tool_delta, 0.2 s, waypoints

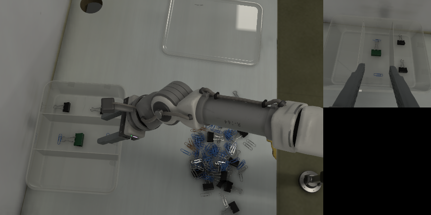R -128 819 270, -61 79 6, 10 0 100, 46. Camera 932, 0 93 36, 100 0 0

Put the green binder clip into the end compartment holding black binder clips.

R504498518501500498500
